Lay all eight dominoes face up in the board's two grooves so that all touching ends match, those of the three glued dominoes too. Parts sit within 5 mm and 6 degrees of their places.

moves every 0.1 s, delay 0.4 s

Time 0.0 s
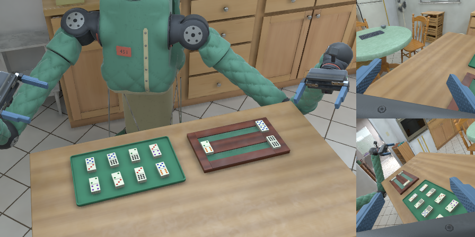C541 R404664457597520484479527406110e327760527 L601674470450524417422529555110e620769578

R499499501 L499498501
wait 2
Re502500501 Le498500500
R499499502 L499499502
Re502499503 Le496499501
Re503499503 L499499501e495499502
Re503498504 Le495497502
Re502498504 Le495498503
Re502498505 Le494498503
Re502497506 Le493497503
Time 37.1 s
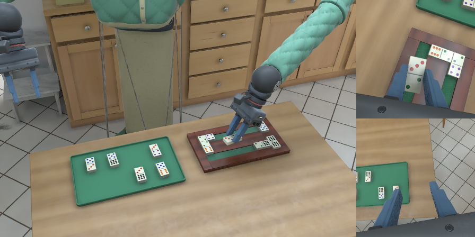C541 R398661455523584450409500458047e292662553 L546714474457586473459508591027e645621581

hold
hold
hold
hold
hold
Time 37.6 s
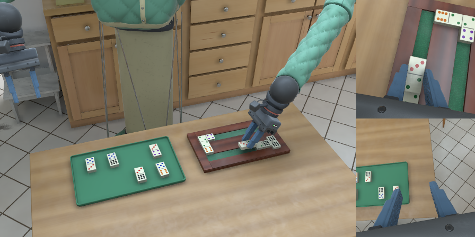C541 R398661455523584450409500458047e292662553 L557723478455586478469508595027e646621585

L498498501
hold
hold
hold
L499503502
L499507502
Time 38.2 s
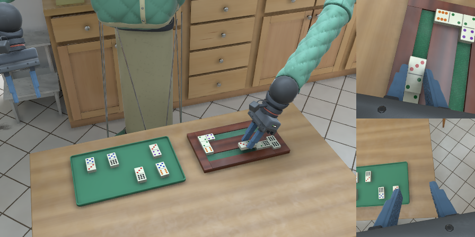C541 R398661455523584450409500458047e292662553 L557724478455586478469508595027e646621585

L499507502
L500505501
L500503501
L499502502e498500492
L499500503
L500499504
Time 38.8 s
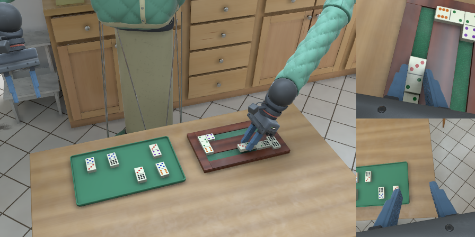C541 R398661455523584450409500458047e292662553 L557726478455586478469508595027e646622584

L501500504501501500500
L502501502503501501500
L501501501505500501500
L500500501507500502520
hold
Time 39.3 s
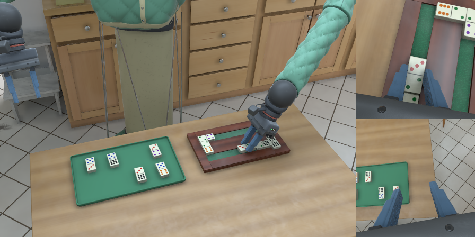C541 R398661455523584450409500458047e292661553 L557728478455586478469508595027e646621583

L500499501
hold
hold
hold
hold
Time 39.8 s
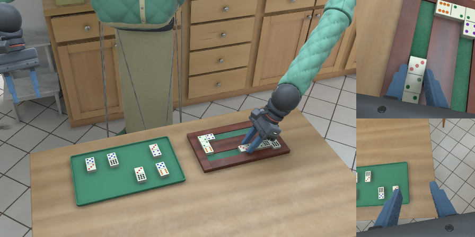C541 R398661455523584450409500458047e292661553 L558729479452587485470500595039e645622582

L497490501
L494480501500499500500
L483473499500494500500
L473471497500488500500
L466475495500483500500
L465480494500478500500
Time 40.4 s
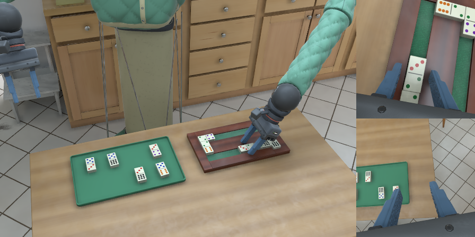C541 R398661455523584450409500458047e292661553 L558728479452587485470500595047e645622582

L465485494500476500500
L464487494500475500500
L464489495501475500500
L464490495501475500500e486514466
L464492495500475500500e483515462
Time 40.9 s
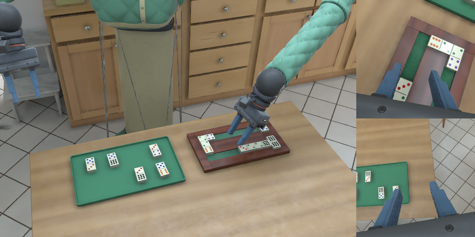C541 R397661455523584450409500458047e292661553 L545716476457587475449500586047e645621580

L463493494500475500500
L464495495500475500500
L464495494500475500500
L465497495500476499500
L463497495500475499500e465525451
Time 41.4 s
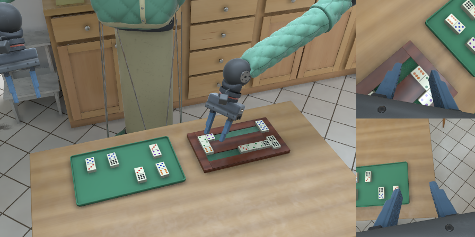C541 R398661455523584450409500458047e292662553 L529711473471587461419499559047e640627567

L464500495500475500500e460524451
L464501494500475500500
L465504495501475500500
L465506495500476499500
L466511493500478499500
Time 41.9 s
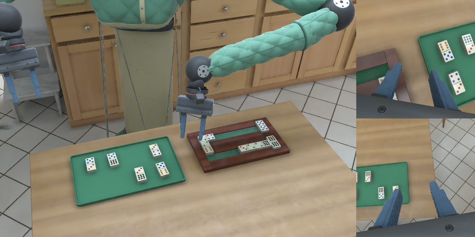C541 R398661455523584450409500458047e292662553 L509710469492588452401500515047e626638545

L467517493500482500500e453526468
L478519493500489500500
L489517495
L498511498
hold
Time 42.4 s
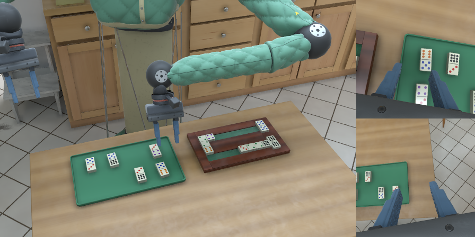C541 R397661455523584450409500458047e292661553 L491713465513588454404500472047e604652524

L501499501
hold
hold
hold
L501499501
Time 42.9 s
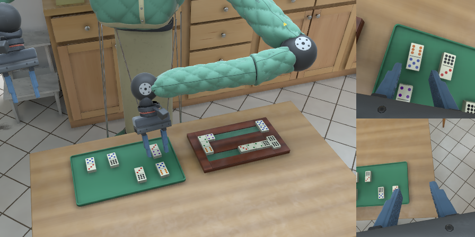C541 R397661455523584450409500458047e292661553 L485721463518588456407500463047e596658520

L502499501
hold
hold
hold
L503507498
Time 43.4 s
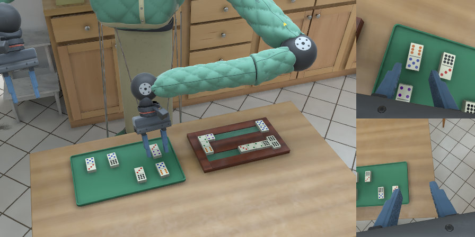C541 R397661455523584450409500458047e292661553 L484721462518588456407500463047e596658519

L505515496
L505520493
L505518492
L504514493
L503509496
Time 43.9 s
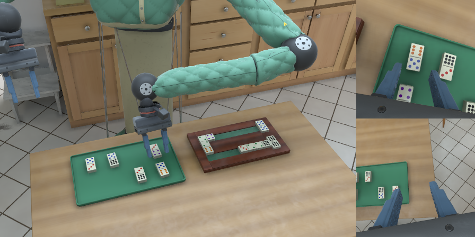C541 R397661455523584450409500458047e292661553 L485721462518588456407500463047e596658520

L501503499
hold
L500499501
L500499501500500500472
hold
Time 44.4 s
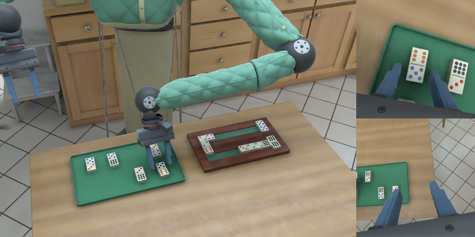C541 R397661455523584450409500458047e292661553 L487731458518588456407500463047e596661521

hold
hold
hold
hold
hold
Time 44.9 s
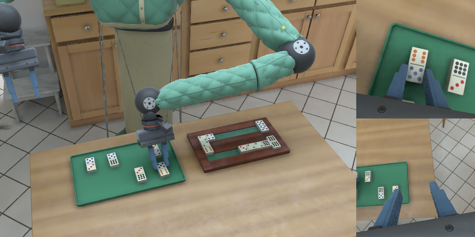C541 R397661455523584450409500458047e292661553 L487731458518588456407500463027e596661521

hold
L502491502e499495496
L504482504500501500500
L511474505500506500500
L518472507500512500500
L521475507499519500500
L520481506499522499500
L521485505500523499500e530475520
L521488505500524500500e529474522
